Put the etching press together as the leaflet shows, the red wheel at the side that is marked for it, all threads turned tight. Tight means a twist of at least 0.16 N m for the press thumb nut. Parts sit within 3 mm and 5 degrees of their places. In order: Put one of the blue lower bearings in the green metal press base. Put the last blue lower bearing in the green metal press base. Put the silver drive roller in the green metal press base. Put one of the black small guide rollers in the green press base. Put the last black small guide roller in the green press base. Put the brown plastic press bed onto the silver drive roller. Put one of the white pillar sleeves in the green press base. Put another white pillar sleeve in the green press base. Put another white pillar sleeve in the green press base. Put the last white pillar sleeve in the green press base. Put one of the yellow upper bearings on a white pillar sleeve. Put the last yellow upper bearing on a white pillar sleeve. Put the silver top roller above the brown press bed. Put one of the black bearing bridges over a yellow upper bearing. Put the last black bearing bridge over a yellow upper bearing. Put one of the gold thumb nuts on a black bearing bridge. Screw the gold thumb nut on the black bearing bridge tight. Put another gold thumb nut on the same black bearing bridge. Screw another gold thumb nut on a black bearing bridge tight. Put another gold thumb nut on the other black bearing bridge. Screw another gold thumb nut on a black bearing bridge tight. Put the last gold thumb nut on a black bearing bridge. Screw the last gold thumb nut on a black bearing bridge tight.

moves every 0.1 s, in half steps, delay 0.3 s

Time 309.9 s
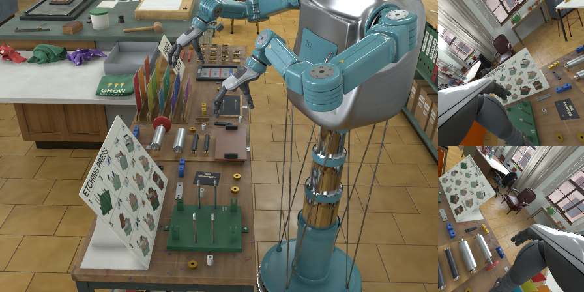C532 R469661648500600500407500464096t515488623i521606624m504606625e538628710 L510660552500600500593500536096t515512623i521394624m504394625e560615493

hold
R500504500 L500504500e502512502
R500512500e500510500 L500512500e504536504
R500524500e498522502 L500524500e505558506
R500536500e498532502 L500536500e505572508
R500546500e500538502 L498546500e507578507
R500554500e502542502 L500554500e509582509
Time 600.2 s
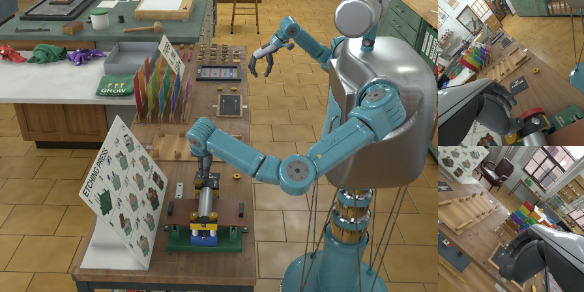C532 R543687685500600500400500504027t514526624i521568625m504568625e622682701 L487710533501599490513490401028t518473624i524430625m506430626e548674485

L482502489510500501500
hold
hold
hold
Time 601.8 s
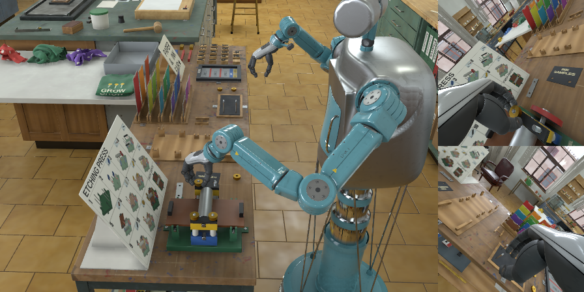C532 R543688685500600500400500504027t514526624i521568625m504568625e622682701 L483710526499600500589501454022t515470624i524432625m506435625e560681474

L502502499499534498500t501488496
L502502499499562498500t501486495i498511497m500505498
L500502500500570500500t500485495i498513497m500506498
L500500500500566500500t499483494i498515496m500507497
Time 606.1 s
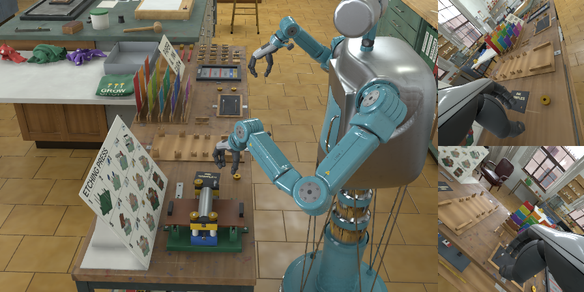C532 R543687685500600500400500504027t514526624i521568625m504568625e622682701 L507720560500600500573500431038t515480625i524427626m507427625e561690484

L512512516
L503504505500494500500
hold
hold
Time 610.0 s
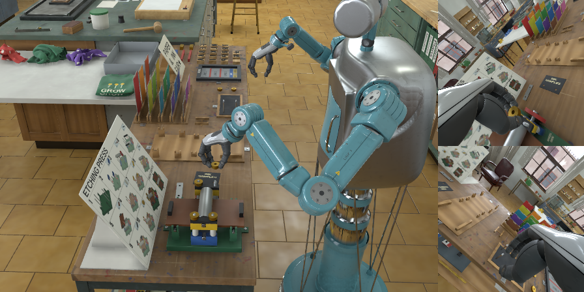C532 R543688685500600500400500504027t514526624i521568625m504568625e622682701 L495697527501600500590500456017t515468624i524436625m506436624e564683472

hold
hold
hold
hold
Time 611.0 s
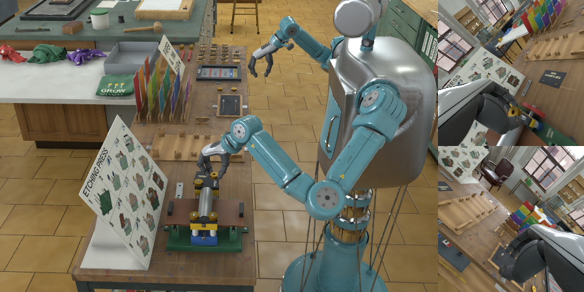C532 R543688685500600500400500504027t514526624i521568625m504568625e622682701 L496704527499600501589501455017t515468624i524436625m506436624e567685471

L498512501
hold
L500502500
hold
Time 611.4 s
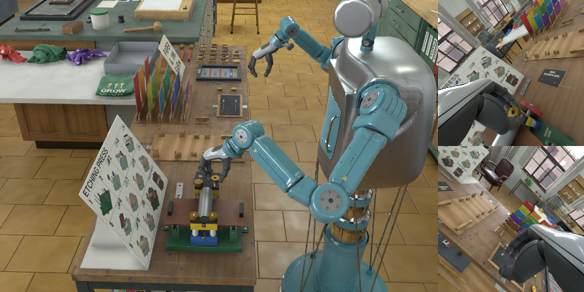C532 R543688685500600500400500504027t514526624i521568625m504568625e622682701 L496706527498600501590502455017t515468624i524436625m506436624e568686471

hold
L500508500
L500514500502504499500
L500510500502520499500
L500502500500540500500
L500502500500564500500
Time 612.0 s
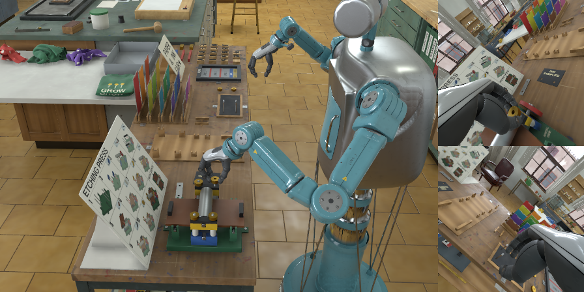C532 R543688685500600500400500504027t514526624i521568625m504568625e622682701 L496707527498600501590502455017t515468624i524436625m506436624e569687471

L499502498500584500500
L498502501500596500500
L498502501500600500500t500483494i498509497m500508497
L498502501500586500500t500494498i499503499m500502499
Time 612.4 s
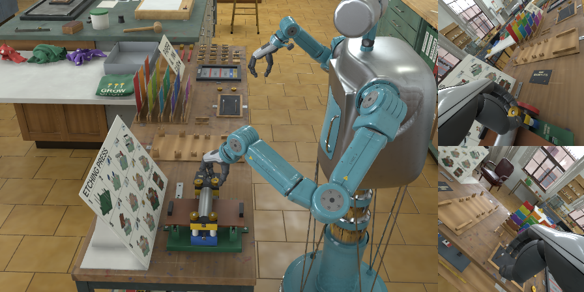C532 R543687685500600500400500504027t514526624i521568625m504568625e622682701 L496709527499600502574502432017t515468624i524437625m506436624e568684469

L499502503500566500500t500501500i500499500m500499500
L501502502500536500500i500499500m500498500
Lt500501500i500498500m500498500
L500500500498502501500t500501500i500497500m500497500
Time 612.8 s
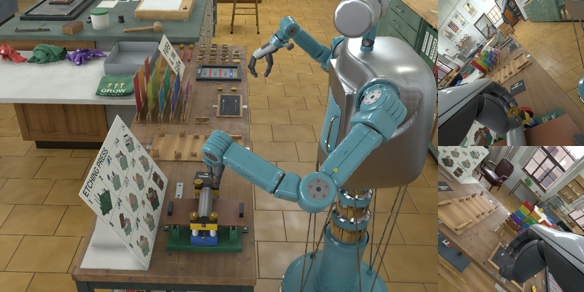C532 R543688685500600500400500504027t514526624i521568625m504568625e622682701 L496709526501600502515502401018t515469624i524436625m506436624e558679475

Lt500503500i500496500m500496500
Lm500497500
Lm500500501
Lt500502500i500499500m500500501
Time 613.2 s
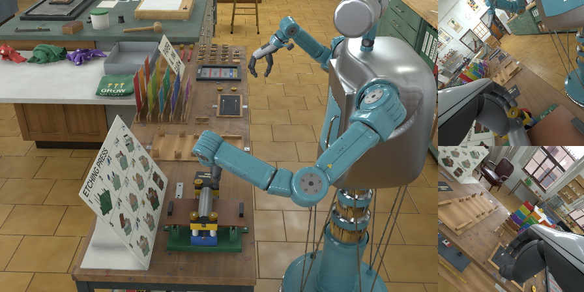C532 R543688685500600500400500504027t514526624i521568625m504568625e622682701 L496709527501600502499502400023t516472624i524434625m506433624e555678477

Lt500502500
Lt500502500i500499500m501499500
hold
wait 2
L502502503491500500500
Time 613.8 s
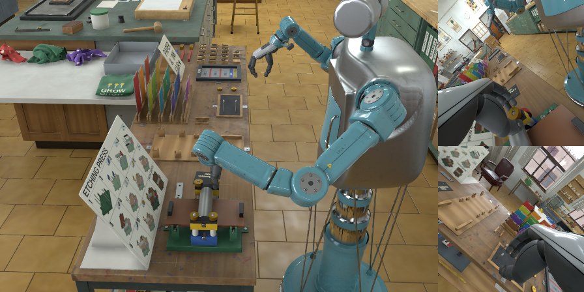C532 R543688685500600500400500504027t514526624i521568625m504568625e622682701 L496709527501600502499502400031t515476624i524430625m506430625e555678477

L499502507483500503500
L493500513483500503500
L486500517487500501500
L480502522
L480502530
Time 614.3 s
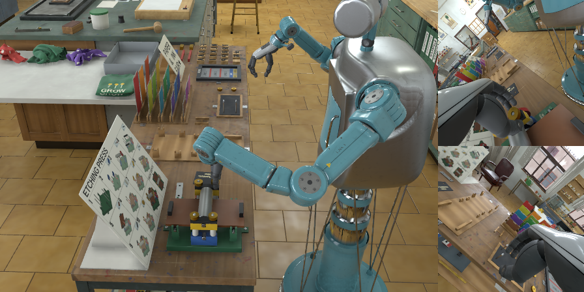C532 R543688685500600500400500504027t514526624i521568625m504568625e622682701 L496709527500600495499495400031t515476624i524430625m507430625e554677478

L494502538
L512502542t500494500
L532502528500500500500t502492499
L544502510t507491500
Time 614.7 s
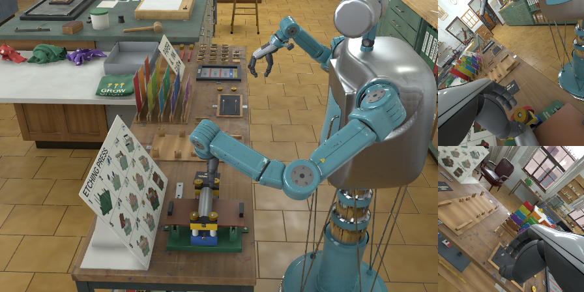C532 R543687685500600500400500504027t514526624i521568625m504568625e622682701 L492709531500599489499489401037t515482625i524430625m507430625e550676483

L541502484t511494500
L529502466t513500501
L504502459t509505501
L484500463t504507502
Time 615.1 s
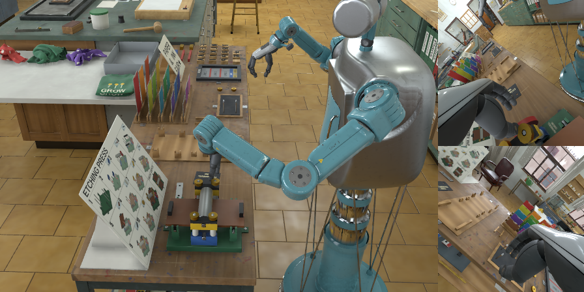C532 R542688685500600500400500504027t514526624i521568625m504568625e622682701 L496709537499599489498489401027t506472623i524430625m507430625e551678483

L472500479t501506501
L468500495t497506501
L469502515t496503500
L476502527t494501500
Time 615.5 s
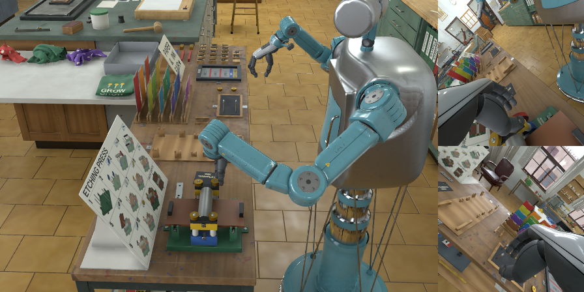C532 R543687685500600500400500504027t514526624i521568625m504568625e622682701 L498709530500599489499489401028t522473624i524430625m507430625e554678478

L494502538t494497500
L511502540t496493499
L530502529t500490499
L544502512t505488499
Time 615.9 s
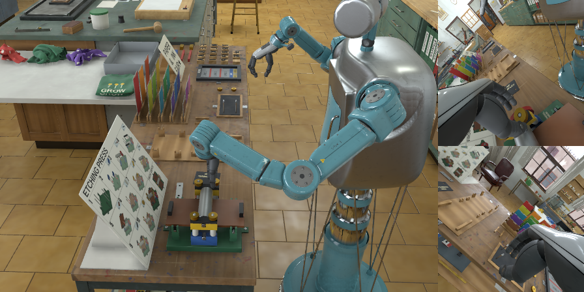C532 R543687685500600500400500504027t514526624i521568625m504568625e622682701 L492710531500599489499489401039t518484625i524430625m507430625e550676483

L544500489t511489500
L533502468t515495501
L509502458t514504502
L486502462t508508502
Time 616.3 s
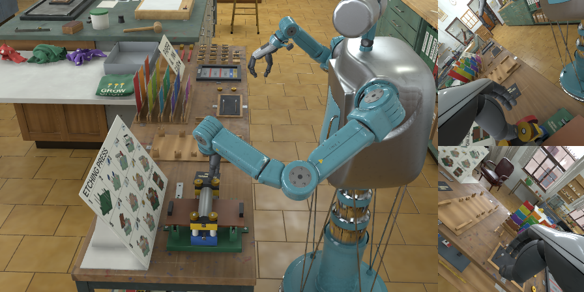C532 R542688685500600500400500504027t514526624i521568625m504568625e622682701 L495710536499599489499489401031t502476623i524430625m507430625e551678483

L471502477t503510502
L467500493t498510501
L467500511t495508501
L475502525t494504500
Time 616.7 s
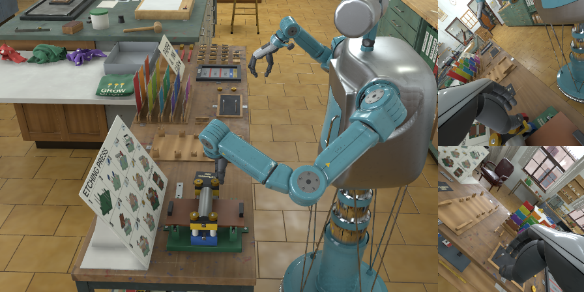C532 R543687685500600500400500504027t514526624i521568625m504568625e622682701 L498710530499599489499489401024t522468623i524430625m507430625e554678479

L491504537t493499500
L511504540t492494499
L531502531t495488499
L543502515t501483499
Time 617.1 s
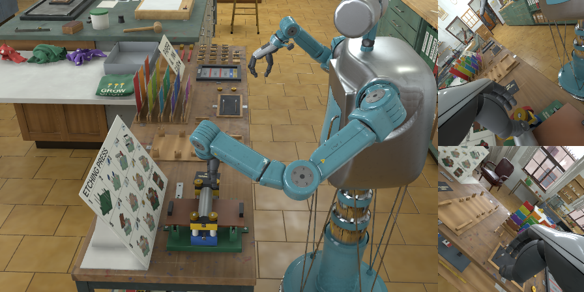C532 R543687685500600500400500504027t514526624i521568625m504568625e622682701 L492710531500599489499489401040t522485625i524430625m507430625e550676483

L543500494t509481500
L535500476t516481500
L520500470t521483501
L504500470t527487501
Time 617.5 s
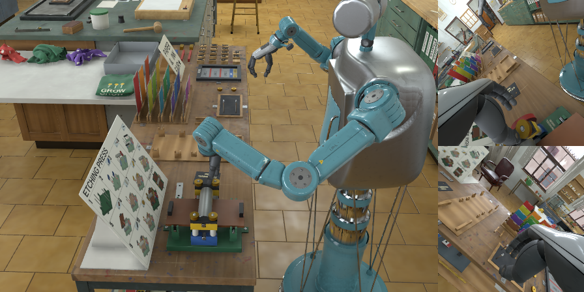C532 R542688685500600500400500504027t514526624i521568625m504568625e622682701 L495710535499599489499489401042t499487623i524430625m507430625e552678483

L490502478t528492501
L483502494t529495501
L482504517t525493499
L482504533t517493498
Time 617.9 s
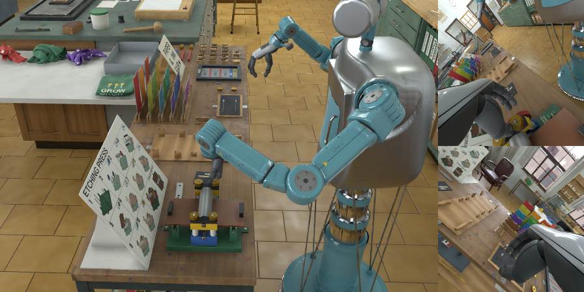C532 R542688685500600500400500504027t514526624i521568625m504568625e622682701 L496710530499599489498489401026t497471621i524430625m507430625e553678480

L497506543t511491497
L515506547t505486497
L535504538t502479497
L547502527t502472496
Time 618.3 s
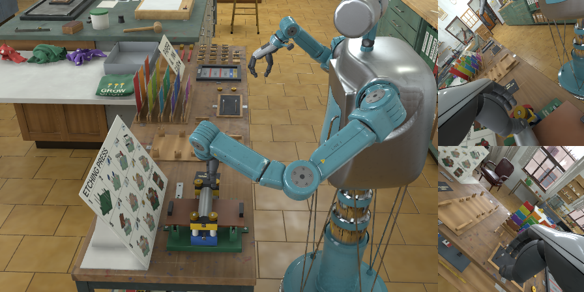C532 R543687684500600500400500504027t514526624i521568625m504568625e622682701 L492710530499599489499489401036t526481625i524430625m507430625e550676483

L544498505t499467495
L532496475t493486497
L510496456506500499500t489506502
L485496453511500499500t489512503
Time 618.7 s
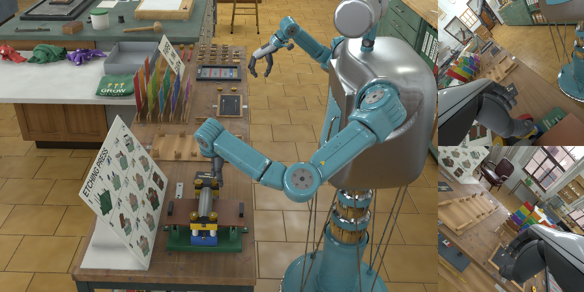C532 R543687684500600500400500504027t514526624i521568625m504568625e622682701 L497711535499599489499489401033t530477624i524430625m507430625e552679483

L470498466513500499500t492511503
L471502482513500499500
L482502492510500501500
Lt500501500
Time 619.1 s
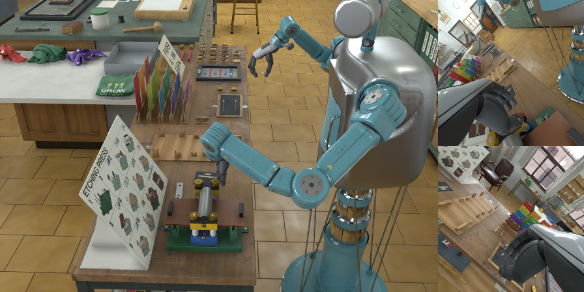C532 R543687685500600500400500504027t514526624i521568625m504568625e622682701 L499710528500600493499493400025t519470623i524430625m507430625e556679477

L500500500
hold
hold
L500498504493500499500
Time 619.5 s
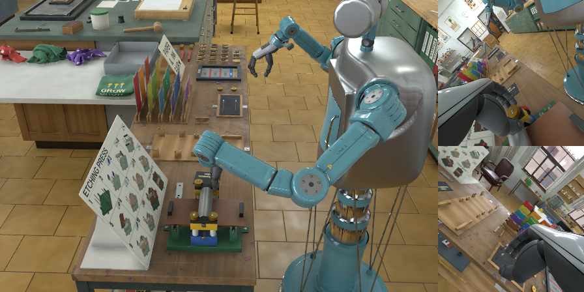C532 R543687685500600500400500504027t514526624i521568625m504568625e622682701 L495710526499600500499500400031t515476625i524430625m507430625e556679477

L501496511486500499500
L495498516484500500500
L487500518488500500500
L481502524
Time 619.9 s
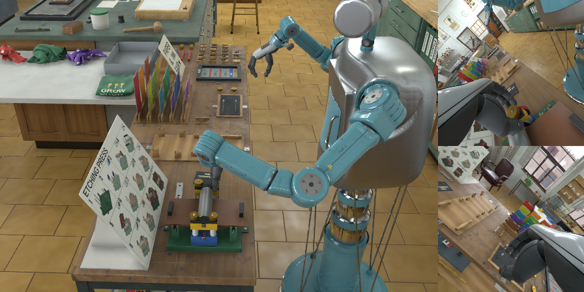C532 R543687685500600500400500504027t514526624i521568625m504568625e622682701 L495710526499600498499498400031t515476624i524430625m507430625e555678478

L481504531498500501500
L494504538
L513504539500500500500t500494499
L531502526t502492499
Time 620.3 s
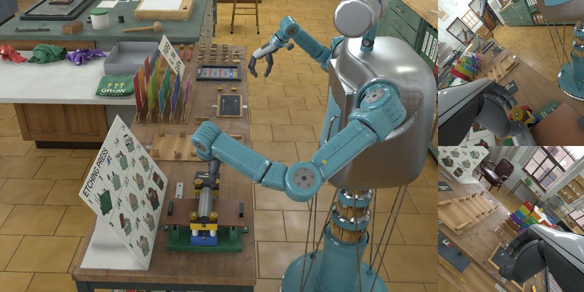C532 R543687685500600500400500504027t514526624i521568625m504568625e622682701 L493710529500599490499490401035t516480625i524430625m507430625e551677482

L544502510t507491499
L542502486t512493500e526506465
L529502466t514500501
L504502459t509505502
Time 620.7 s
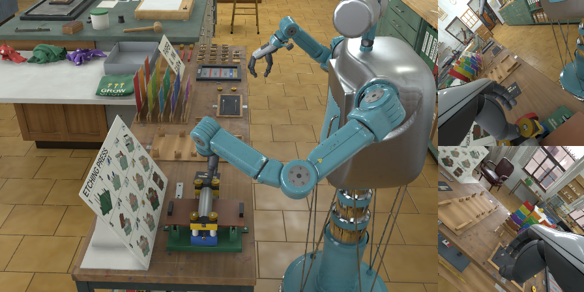C532 R542688685500600500400500504027t514526624i521568625m504568625e622682701 L494710536499599489499489401034t506479624i524430625m507430625e550678485

L484500463t504507502
L472498479t499506501
L468500495t496505501
L471502514t494503500
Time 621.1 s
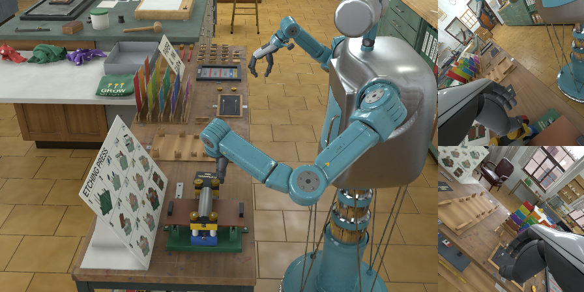C532 R543687685500600500400500504027t514526624i521568625m504568625e622682701 L499710531499599489499489401026t519471623i524430625m507430625e555678479

L476502527t493500500
L492502539t494497499
L511502540t497494499
L531502526t501492499
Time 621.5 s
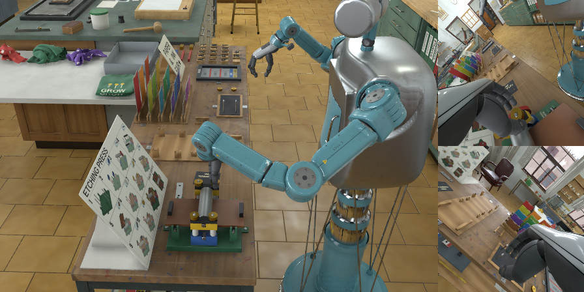C532 R543687685500600500400500504027t514526624i521568625m504568625e622682701 L494710529500599489499489401036t519481625i524430625m507430625e552676481

L544502510t505491499
L543502487t511492500
L533502468
L509502458t513506502
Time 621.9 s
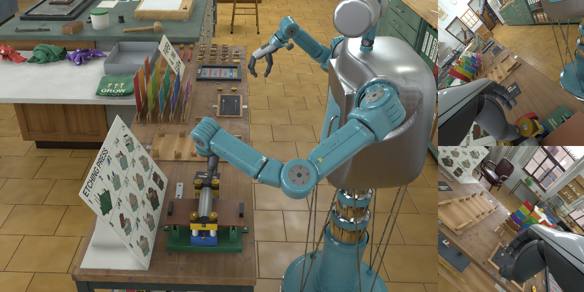C532 R542688685500600500400500504027t514526624i521568625m504568625e622682701 L494710536499599489499489401036t505481624i524430625m507430625e551677484

L485502460t508510502
L470502475t503511502
L467500491t498509502
L476498493504500500500t496506501
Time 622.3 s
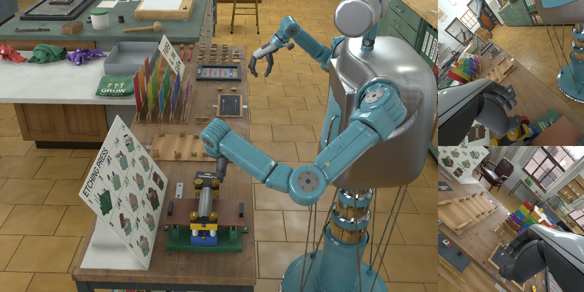C532 R543687685500600500400500504027t514526624i521568625m504568625e622682701 L500710532499599489499489401022t518467622i524430625m507430625e555678479

L487496489510500501500t495502501
L505498484514500501500t495499500
L516502484513500499500t497497499
L515502489509500500500t498497499
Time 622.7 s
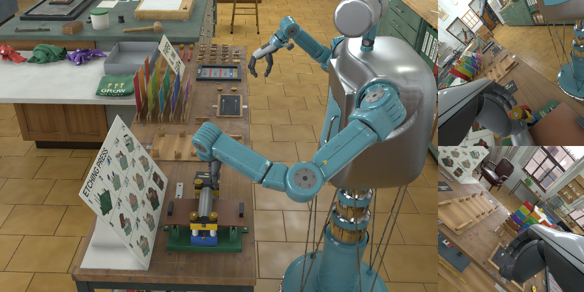C532 R543688685500600500400500504027t514526624i521568625m504568625e622682701 L494710528500600491499491400034t520479625i524430625m507430625e552676480

hold
hold
hold
L501500506493500499500
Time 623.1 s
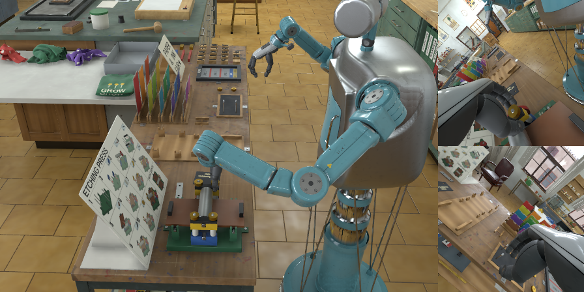C532 R543687685500600500400500504027t514526624i521568625m504568625e622682701 L495710526500600499499499400032t516477624i524430625m507430625e556678477

L501500513487500501500
L494500517485500502500
L487502518488500500500
L481502524493500499500
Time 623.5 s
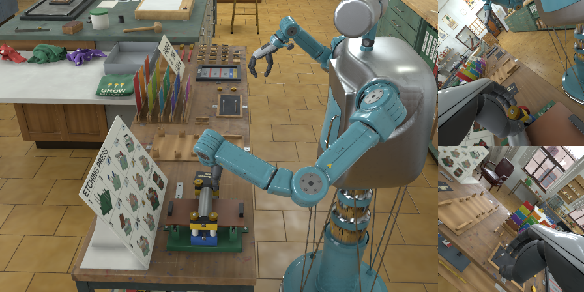C532 R543687685500600500400500504027t514526624i521568625m504568625e622682701 L496710526499600496499496400032t515477624i524430625m507430625e555678477

L482504529497500499500
L494502538t499496500
L511502540t500493500
L532502528t503491499
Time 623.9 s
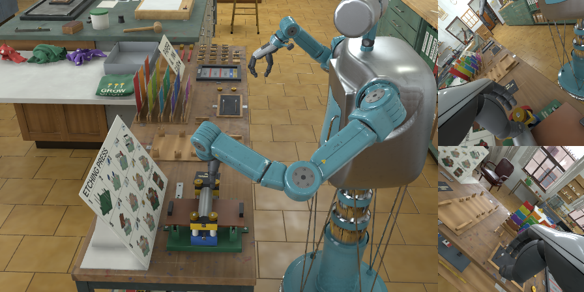C532 R543687685500600500400500504027t514526624i521568625m504568625e622682701 L493710530500599489499489401036t515481625i524430625m507430625e552676482

L544502510t507490499
L549502484t511494500
L541500463t513501501
L512498452506498499500t508505502
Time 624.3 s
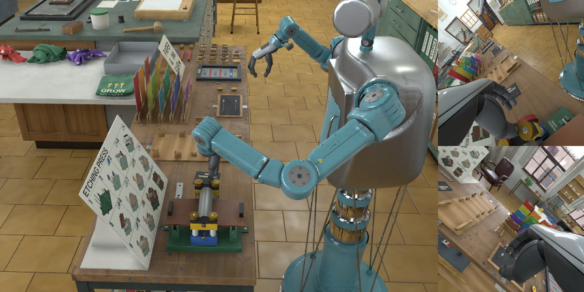C532 R542688685500600500400500504027t514526624i521568625m504568625e622682701 L496710537499599489498489401027t506472623i524430625m507430625e552678483

L484496454511500499500t500505501
L472498465513500499500t497504500
L472500479513500499500t496503500
L482502492510500501500
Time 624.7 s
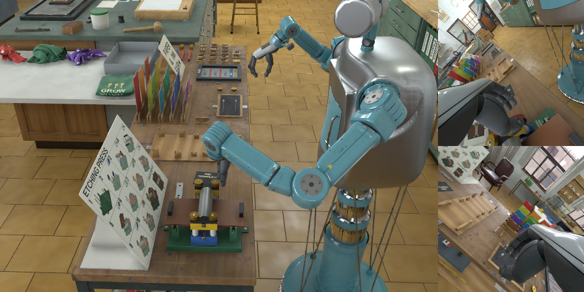C532 R543687685500600500400500504027t514526624i521568625m504568625e622682701 L500710529499600492499492400028t519473624i524430625m507430625e556679477

hold
L500500500500500500500
hold
hold
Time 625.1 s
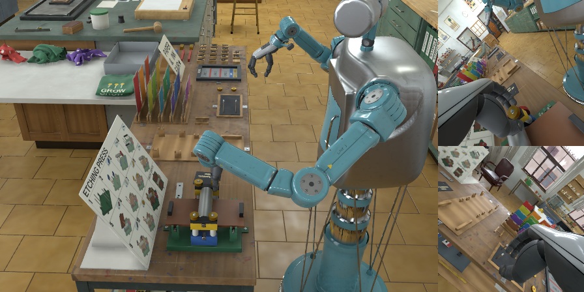C532 R543688685500600500400500504027t514526624i521568625m504568625e622682701 L495710526499600500499500400032t515476624i524430625m507430625e556678477

hold
L500500500500464500500
L500500500500430500500t500497500i500502500m500503500
L503500498500416500500t500495500i500507500m500505500
L502500499501422502500t500493500i500510500m500507500
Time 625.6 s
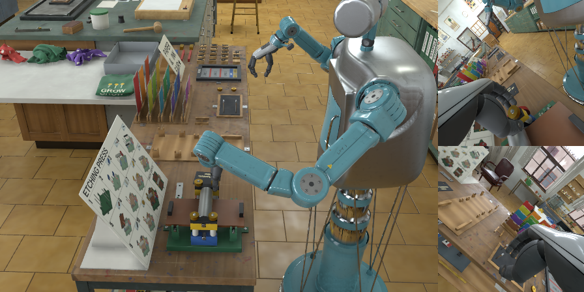C532 R543688685500600500400500504027t514526624i521568625m504568625e622682701 L496710526500600500499500400032t515477624i524430625m507430625e556678477

L500500500503450501500t500501500i500499500m500501500
L499500498t500497499i499500499m500503498
Lt501490497i499503498m499506497
Lt502481494i499509497m499510496
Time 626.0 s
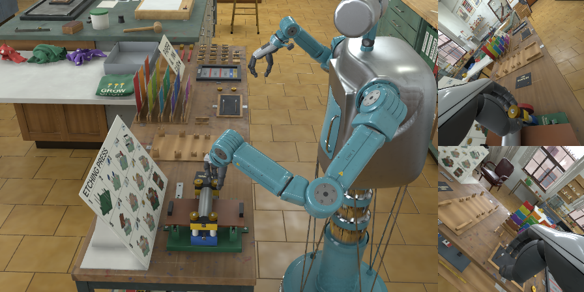C532 R543688685500600500400500504027t514526624i521568625m504568625e622682701 L496710526499600499551500414024t515472624i524434626m507432626e565682470

hold
L499500498500502500500t501484495i498510498m500510497
L499500498500518500500
L500500500498536501500
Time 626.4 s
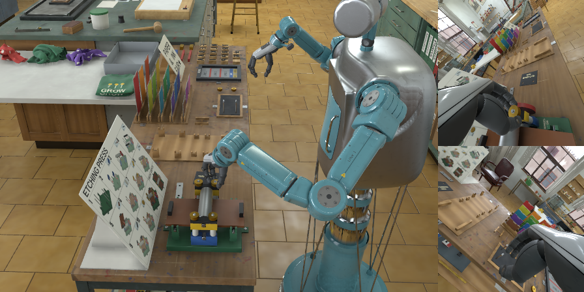C532 R543688685500600500400500504027t514526624i521568625m504568625e622682701 L496710526500600500558501418019t516468623i524434625m506434625e566683470

L500500500497550499500i498511497
L502500499499558498500
L502500499499560498500
L502500499500560500500t497484495
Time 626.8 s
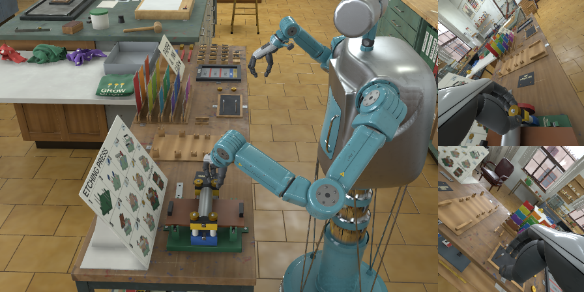C532 R543688685500600500400500504027t514526624i521568625m504568625e622682701 L495710526499600500547500412018t517467623i524434625m506435625e564682470

L500500500500560500500
L500500500500560500500t494485495i499510497
L500500500499560498500
L500500500499558498500t492484494
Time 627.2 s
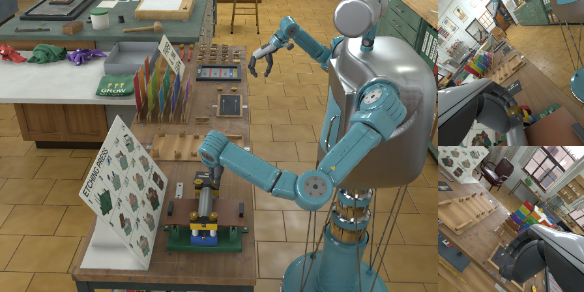C532 R543688685500600500400500504027t514526624i521568625m504568625e622682701 L495710526499600500506500400017t520467623i523434625m506436625e557679476

L500500500498558501500
L500500500498556501500t490485494i499508498e466462533
L500500500500538500500
Lt494489496i499504498m501508497
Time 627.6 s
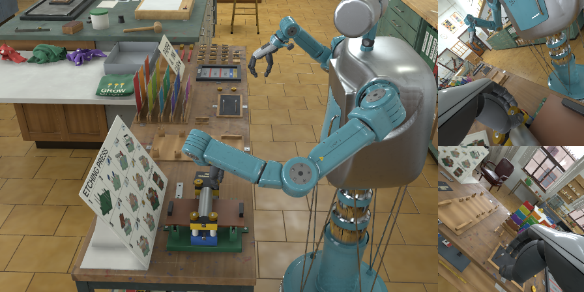C532 R543688685500600500400500504027t514526624i521568625m504568625e622682701 L496710526500600500464500407016t522467623i524436625m505435625e549674484

Lt498497499i500499500m500503499
Lt501502501i500497501m499501500
Li500497501m499500500
Lt500503500i500497500m499499499
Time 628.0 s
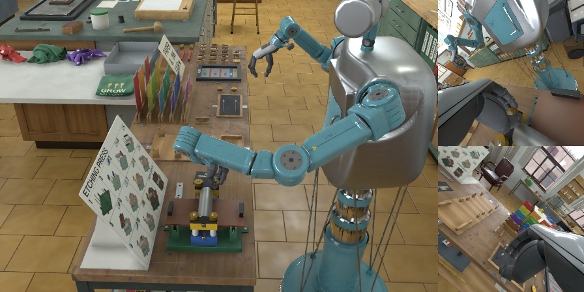C532 R543687685500600500400500504027t514526624i521568625m504568625e622682701 L496710526500600500440500420015t521466623i523438624m506434625e544669489

Lt500502500i500497500m500498500
Lt500504500i500497500m500497500
Lm500498500
Lt497504500i500498500
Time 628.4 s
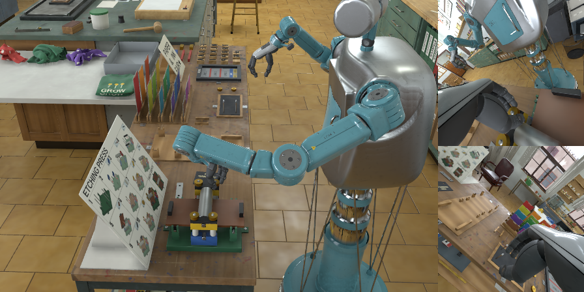C532 R543688685500600500400500504027t514526624i521568625m504568625e622682701 L496710526500600500440500420020t522469624i523435625m505433625e544669489

Lt495504500m501499500
Lt495503500i500499500
Lt496502500i500499500
hold
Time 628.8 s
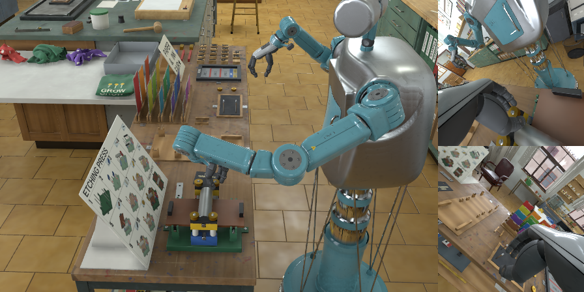C532 R543688685500600500400500504027t514526624i521568625m504568625e622682701 L495710526500600500440500420028t521473624i523431625m505430625e544669489

hold
L500480500t499501501e497484490
L501456497e496468481
L504428491500494500500e500454468
L512410480500484500500t499503500i500497500m500497500e510456456
